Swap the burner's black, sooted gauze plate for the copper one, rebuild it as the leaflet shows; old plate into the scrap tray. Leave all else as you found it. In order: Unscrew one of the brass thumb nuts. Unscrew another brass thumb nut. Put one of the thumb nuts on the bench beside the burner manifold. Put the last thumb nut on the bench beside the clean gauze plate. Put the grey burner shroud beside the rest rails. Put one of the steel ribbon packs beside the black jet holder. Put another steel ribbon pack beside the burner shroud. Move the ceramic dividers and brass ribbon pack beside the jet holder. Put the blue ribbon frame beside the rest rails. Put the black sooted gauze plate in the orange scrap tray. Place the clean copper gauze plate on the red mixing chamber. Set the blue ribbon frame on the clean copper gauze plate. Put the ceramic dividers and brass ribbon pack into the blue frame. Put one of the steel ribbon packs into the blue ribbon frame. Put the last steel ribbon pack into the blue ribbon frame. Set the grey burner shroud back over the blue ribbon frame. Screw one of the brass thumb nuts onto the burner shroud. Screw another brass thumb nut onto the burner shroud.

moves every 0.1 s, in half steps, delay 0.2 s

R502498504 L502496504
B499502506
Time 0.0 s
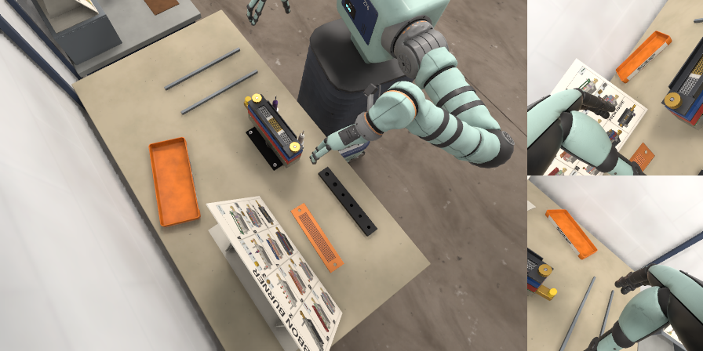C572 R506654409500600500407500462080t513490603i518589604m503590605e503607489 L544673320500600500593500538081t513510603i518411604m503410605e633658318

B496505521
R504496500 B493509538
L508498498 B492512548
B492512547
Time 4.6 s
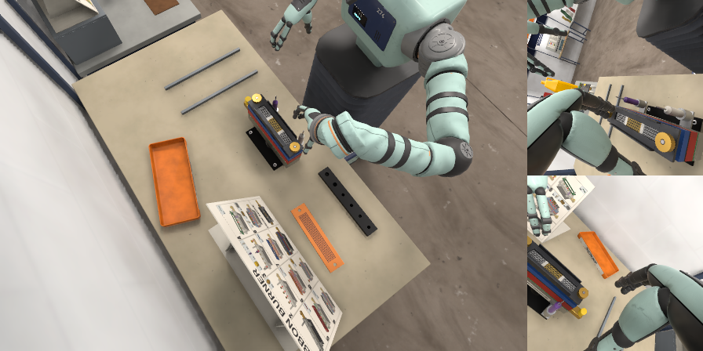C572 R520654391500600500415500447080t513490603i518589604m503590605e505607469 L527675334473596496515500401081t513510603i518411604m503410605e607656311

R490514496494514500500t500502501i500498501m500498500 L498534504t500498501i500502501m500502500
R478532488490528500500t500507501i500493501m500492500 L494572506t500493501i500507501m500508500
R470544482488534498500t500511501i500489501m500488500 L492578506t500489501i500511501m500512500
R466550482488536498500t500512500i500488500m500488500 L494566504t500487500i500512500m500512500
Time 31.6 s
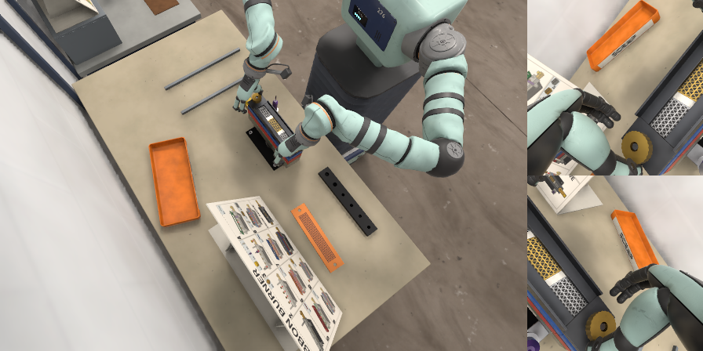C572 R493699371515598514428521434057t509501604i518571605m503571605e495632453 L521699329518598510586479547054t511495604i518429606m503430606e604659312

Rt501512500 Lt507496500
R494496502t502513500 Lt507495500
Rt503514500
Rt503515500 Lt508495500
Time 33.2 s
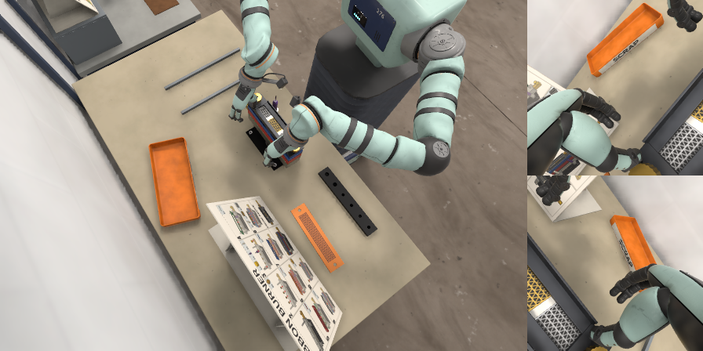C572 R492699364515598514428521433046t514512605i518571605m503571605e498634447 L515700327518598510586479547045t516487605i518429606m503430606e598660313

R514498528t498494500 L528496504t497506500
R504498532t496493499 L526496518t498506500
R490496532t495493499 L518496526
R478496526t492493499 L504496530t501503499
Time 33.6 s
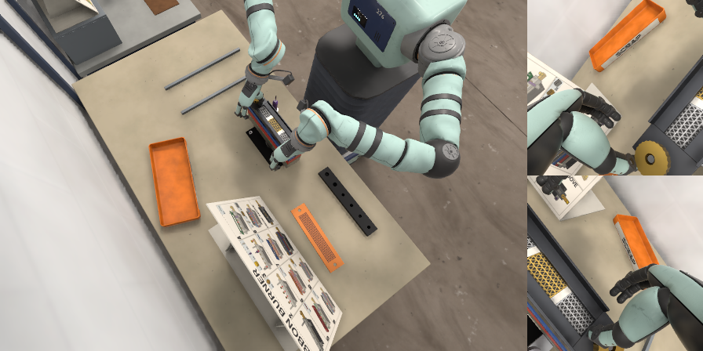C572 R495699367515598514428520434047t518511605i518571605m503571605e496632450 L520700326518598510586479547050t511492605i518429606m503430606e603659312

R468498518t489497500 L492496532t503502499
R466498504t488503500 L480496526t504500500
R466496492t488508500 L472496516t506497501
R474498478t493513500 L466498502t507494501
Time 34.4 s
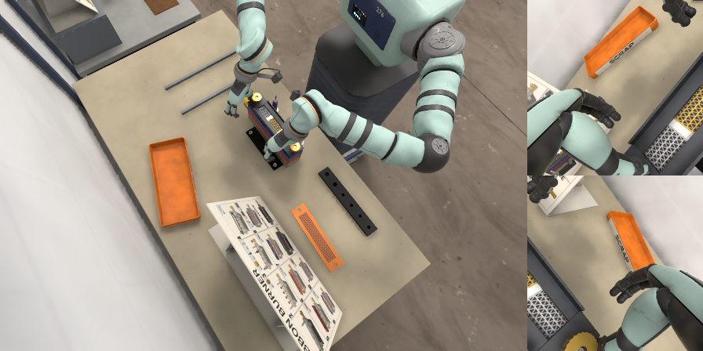C572 R487700366516598514428521434048t506510604i518571605m503571605e496634448 L513700331519598510586479547052t519494604i518429606m503430606e597659314

R530494502t505497501 L520494482t495497500
R526496514t505494501 L524494492t497501500
R518498522t502494500 L526496502t497504500
R508498528t500493500 L522498514t499505500
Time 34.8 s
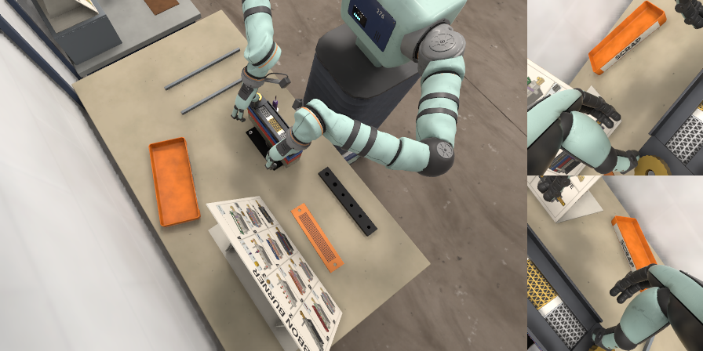C572 R493699364515598514428521433045t514513604i518571605m503571605e498633447 L517699326518598510586479547045t513487604i518429606m503430606e601659312

R498498532t498493500 L518496522t500506501
R488496530t495493500 L508496530
R478496526t492495500 L498496534t504506501
R470496516t490499500 L484496530t507504500
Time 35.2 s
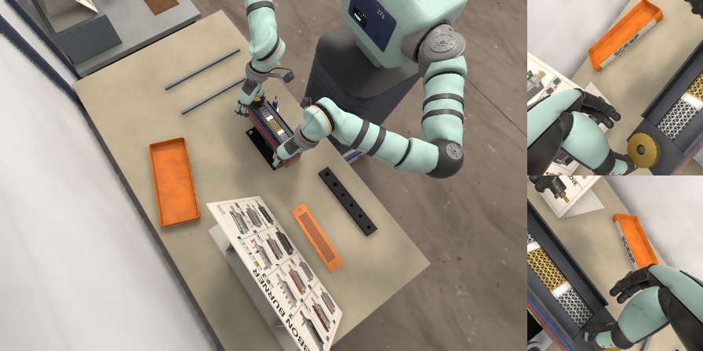C572 R494699369515598514428521434053t520505605i518571605m503571605e496631451 L521700328518598510586480547049t507491604i518429606m503430606e604658312

R466498502t491505500 L472496522t509501500
R470500488t493510500 L466496508t510495501
R480500476t498512500 L468498492t507491501
R496500472t502510500 L480500478t502489500
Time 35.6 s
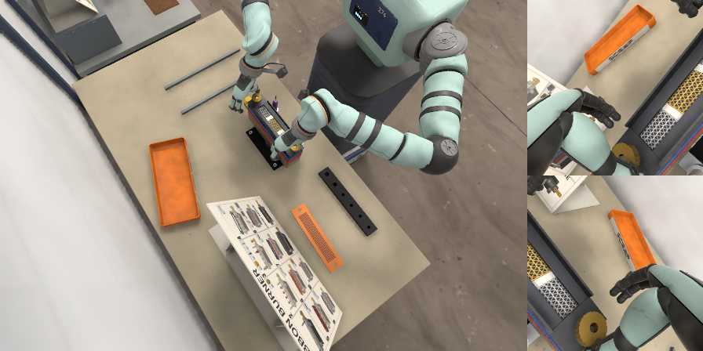C572 R488699370515598514428520433057t507501604i518571605m503571605e495633452 L517699333518598510586479547059t515501604i518429606m503430606e598659313

R510498474t504507500 L492496472t498489500
R522494482t505502500 L508494472t496493500
R528494494t504499500 L518494480t495498500
R528496506t503497500 L524494490t495502500
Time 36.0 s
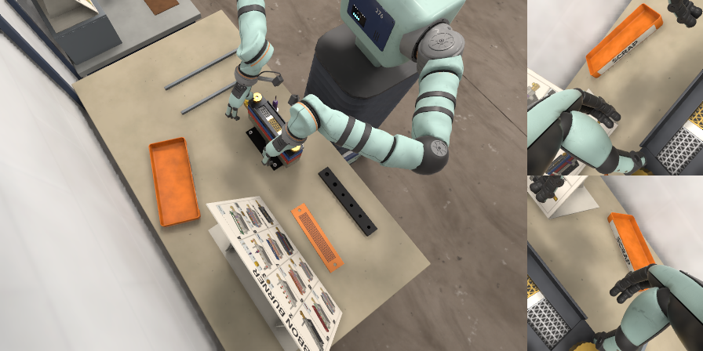C572 R489699364515598514428521434047t510511604i518571605m503571605e497634447 L514700327519598510586479547047t518488604i518429606m503430606e598659313

R522498516t501497501 L526496500t495504500
R514498524t500496501 L524498512t496506500
R508496528 L520496522t498506500
R496496530t496497500 L510496528t500506500
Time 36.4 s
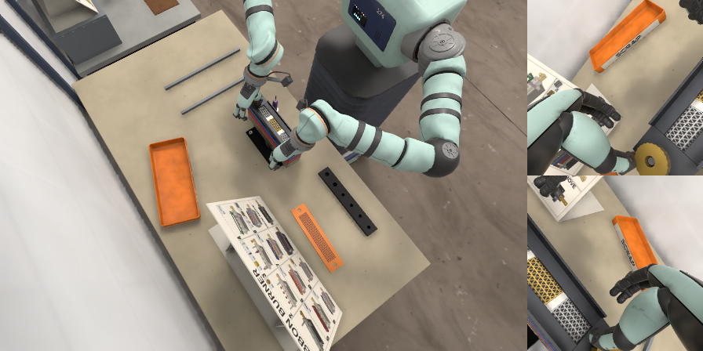C572 R494699366515598514428521434048t516509605i518571605m503571605e497632448 L519699326518598510586479547046t511488604i518429606m503430606e603658312

R484498528t495498500 L500496532t503507500
R474498520t493501500 L486496530
R468498510t493506500 L474496524t508502501
R468498496t494510500 L468496512t510497501e468512508
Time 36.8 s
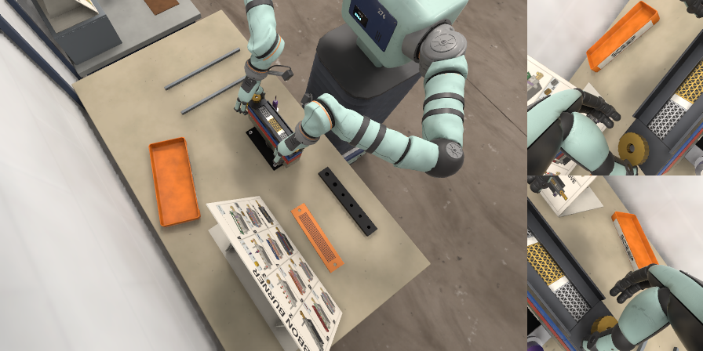C572 R493699370515598514428520434059t515499604i518571605m503571605e495631452 L520699331518598510586479547056t505498603i518429606m503430606e602658312

R472498484t497513500 L464496498t510492501
R484500474t502512500 L470498480t505489500
R498498470t505509500 L484498470t500490500
R514496474t504501500 L504496470t498493500
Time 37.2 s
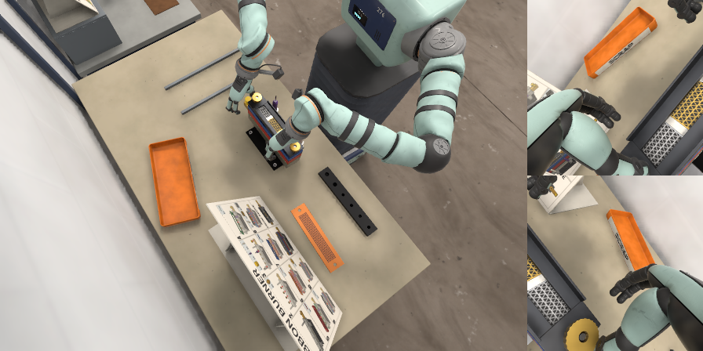C572 R487699368516598514428521433049t508509604i518571605m503571605e496634450 L513699331519598510586479547053t518495604i518429606m503430606e596660314

R526494480t503497500 L520494474t496498500
R532494494 L528492486t496501500
R530494508498502502500 L530494498498502502500
R524494522492508510500 L528494512496508510500
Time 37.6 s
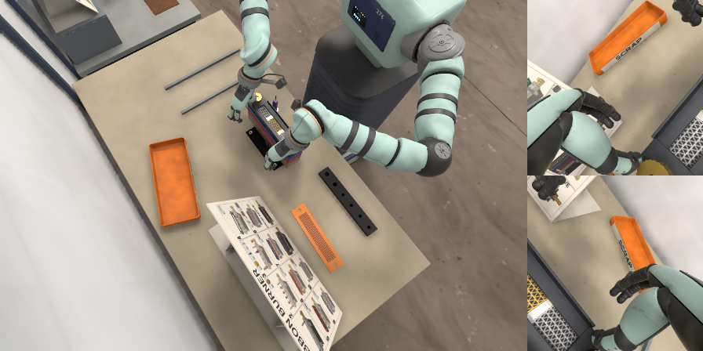C572 R491699363515598514428521434048t512509604i518571605m503571605e498634446 L516699325518598510586479547048t514490604i518429606m503430606e600660313

R516492534486514518500 L524490526492514520500
R506488540484518520500 L514488536488516524500t500501500
R496488542484516520500t499504500i500497500m500498500 L506488542490516522500t501497501i500501500m500503500
R498492532490510512500t498502500i500491500m500492500 L504492534494510514500t502499501i500507500m500509500
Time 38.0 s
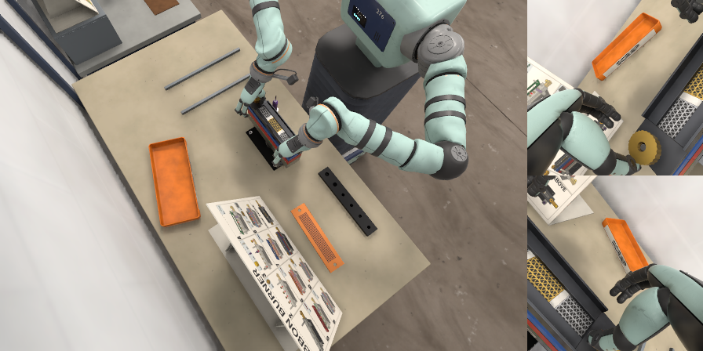C572 R495698368505600504421507440050t515507604i518571605m503571605e498628451 L521698329506600503591493540050t510492604i518429606m503430606e609660311

R504496518t498502500i500488500m500488500 L508496518498504504500t503499500i500510499m500512499
R506498508i500488500m500488500 L508496508t502501500i500511500m500512500
R510498504t499504500i499500500m500501500 L510496504i500506500m500505500
R510496504t500511500i500498500m500501500 L510496504i500505500m500504500
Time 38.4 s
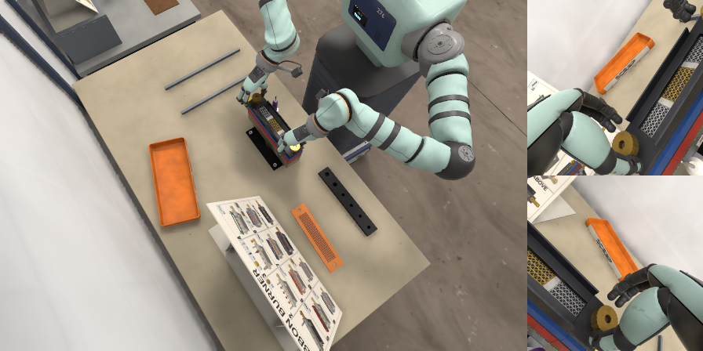C572 R495697373500600500418500443038t513508604i518559605m503560605e498625454 L522697333500600500594500535040t513493605i518439605m503441605e612661311

R510494506t500502500i500498500m500498500 L510496506t500497500i500502500m500501500
R510496508t500505500i500495500 L510496508t500491500i500505499m500503499
R508496508t500499500m500495500 L508496508t500496500i500503500m500501500
Rt500503500m500499500 Lt500493500i500502500
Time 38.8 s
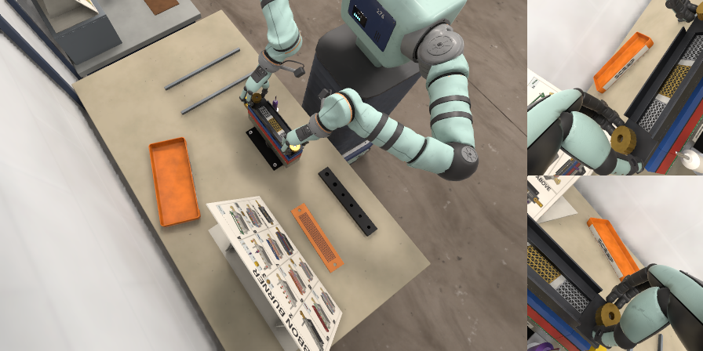C572 R497697373500600500418500443031t513514604i518557605m503558605e498624454 L524697334500600500593500536034t513490605i518444605m503444605e613660310

R502498504500498500500t500509499i500494498m500498499 L502496502500498500500t500490500i500501500
R502496504500484500500t501516497i500491497m500497498e488512510 L502494502500484500500t500495499i500503499m500502499
R502492504500470500500t501515497i500490497m500496499 L502492504500470500500t500492498i499507498m500503499
R500490504500464500500t501511498m500495499 L502490506498464500500t501488497i499511497m500505498
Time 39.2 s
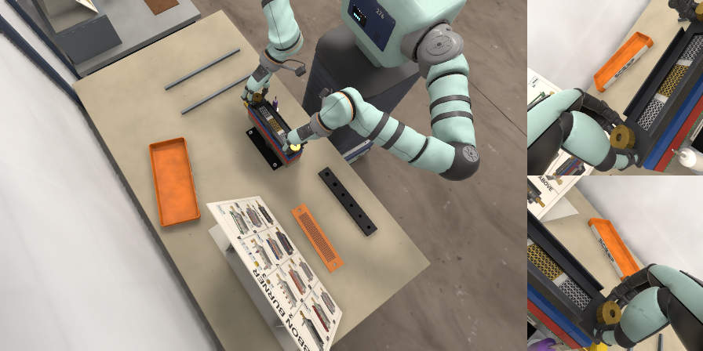C572 R497697373500600500421500439023t513520604i518554605m503556604e497625455 L525697334500600500592500540025t513482605i518444606m503445605e613659310

R500490504500466500500t501508499i499493499m500496500 L502488504498466500500t501487497i499512496
R500492504498480500500 L502490504500480500500t501487497i500514496m501507498
R502494504t501510498i499493498
Rt500509498 Lt502486497
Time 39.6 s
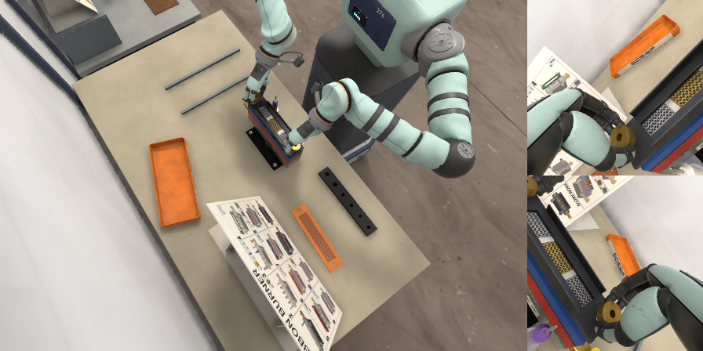C572 R497696373499600500436500423022t513520604i518554605m503555605e494626460 L525696334500600500580500559022t512480604i518445605m503446605e609657311

R502496504500500500500 L502496504
Lm500506498
hold
R502490504 L502490504
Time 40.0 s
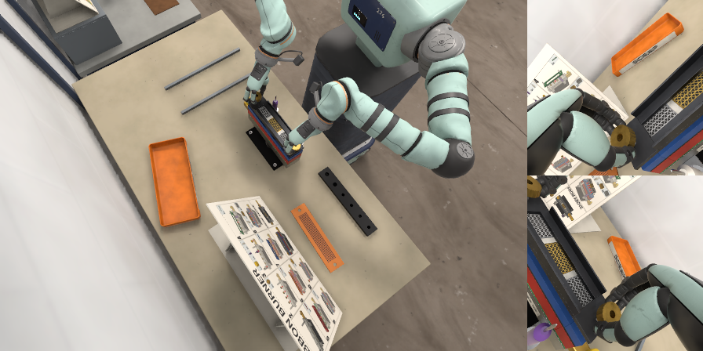C572 R497696373499600500437500423022t513520604i518554605m503555605e494626460 L525696334500600500580500560022t512480604i519446605m504447605e609657311

R502482504 L502482506
R502474504 L502472506
R502470508500502500500 L502468500
R506474532500512500500t500510498 L502474474500504500500
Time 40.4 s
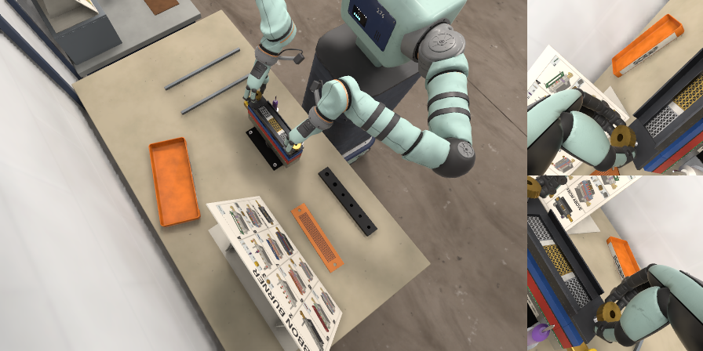C572 R497693373499600500437500423022t513520604i518554605m503555605e495624461 L525693334500600500580500560021t513481604i519446605m504447605e609655311

R509486556500524500500t500512497i500492497m501497498 L503486448500510500500
R511510570500530500500t500514496i500491497m501496498 L503510432500512500500
R511536578502532500500t501514496 L503536428500514500500
R511558572502532500500 L503558434500514500500
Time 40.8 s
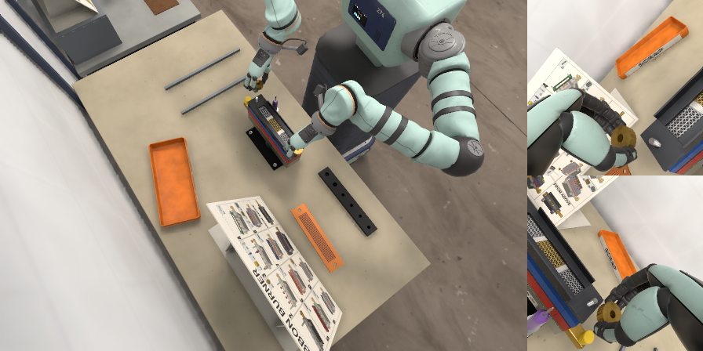C572 R499691383499600500426499433022t512520604i518553605m503555605e495620467 L525691324500600501584499555021t513481604i519447605m504448605e614656311

R509570564502530500500 L503568442498512500500
R507578552502530500500 L503578454498512500500t503486497i498511497
R508584542500530500500 L500584468500512500500
R506588530500530500500 L502586478500512502500
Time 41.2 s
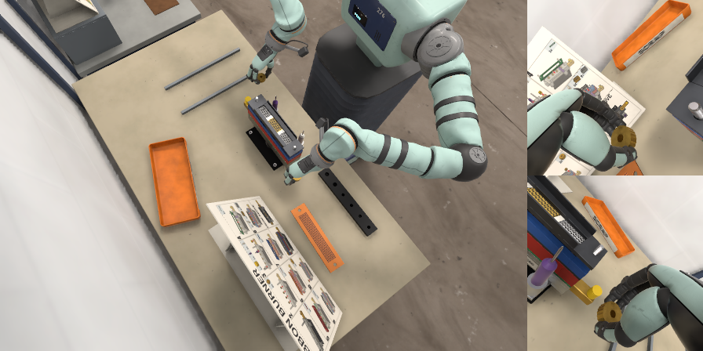C572 R501706397500600500412500452021t512520604i519553605m504555605e493624466 L525706311501600500589499546022t513481604i518446605m504448605e620664310

R506586520500530500500 L502584486500514502500t501487497i500510497m500503499
R504574514500532500500 L502574494500514500500t500488497
R502558508500530500500 L502558500500512500500t500489497i500509497
R502540504500516500500 L502540504t500490498m500502499
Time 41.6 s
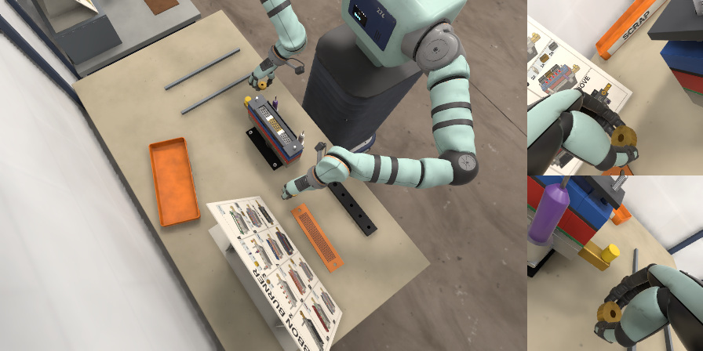C572 R501725401500600500403500474021t512520604i519553605m504555605e492636457 L525725306501600501593499537022t514481605i518446606m504448605e621673311

R502524504500504500500 L502524504i499508497
R500514504 L500512504t501485497i499510497m500503499
R500508504500500500500t502510498i499493498m500496499 L500508504t501488498i499508498
R502504502t501504500i500498500m500499500 Lt500496500i500503500m500501500
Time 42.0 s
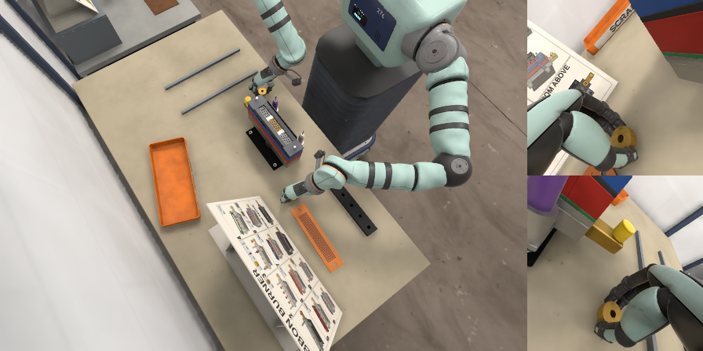C572 R501732401500600500402500481021t512520604i519553605m504555605e492641453 L526732307501600501594499534022t513482604i518447605m503448605e620676312

Rt500499500i500501500m500501500 Lt500501500i501500500m500499500
R500498502i500501500 Lt500502500i500499500
Rt500498500i500502500m500502500 Lt500502500i500498500m500498500
Rt500498500i500502500m500503500 Lt500503500m500497500
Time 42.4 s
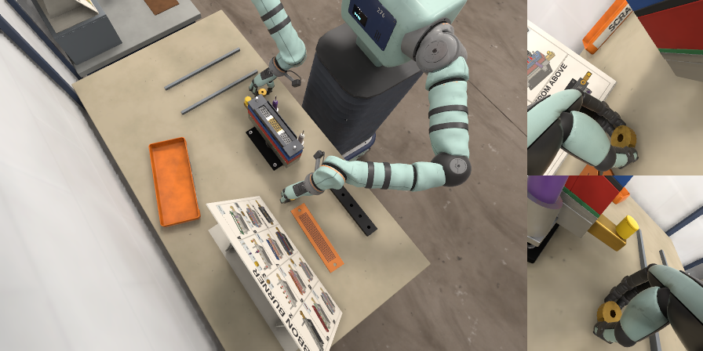C572 R501733402500600501402500481025t513518604i519555605m503557605e492642453 L525733307501600501594499534025t513483605i519445606m503447605e620677312

Rt500494500i500507500m500507500 Lt500505500i500493499m500493500
Rt500492500i500513500m500509500 Lt500508500i500486499m500487500
Rt500494500i499511500m500508500 Lt500505500i500489499
Rt500498500i499509500 Lt500501500
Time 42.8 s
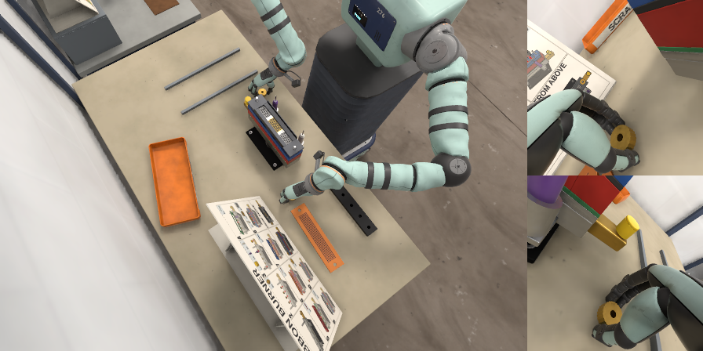C572 R501733401500600501402500481036t513513604i519562605m503563605e492642453 L526733307501600501594499534037t513488605i518438605m503439605e620677312

Ri499503500 Li499499500
Ri500499500
R502494502i500498500 L500494502
R502482502 L500482502
